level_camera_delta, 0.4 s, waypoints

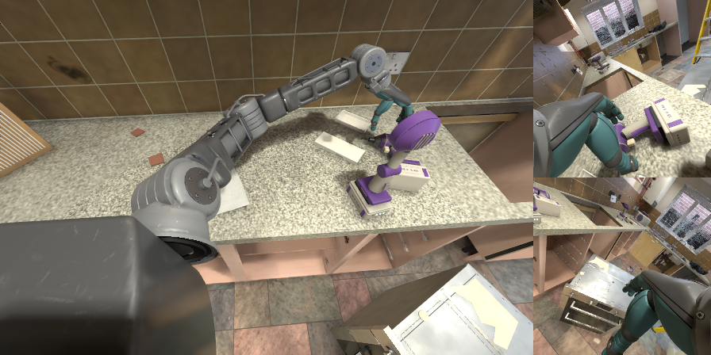R 254 392 -286, -1 100 -1, 95 1 32, 96, tips 15 -12 123, 21 106 124, 4 106 125, -13 107 122. L 387 437 525, 11 98 -15, -99 11 -1, 71, tips 15 -4 124, 21 -90 125, 4 -90 125, -12 -91 122. Head 86 54. Camera 1506, 0 81 59, 100 0 0

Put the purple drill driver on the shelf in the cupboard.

R500500500t500500500i500500500r500500500 L577527462517511493501t500500500i500500500m500500500r500500500
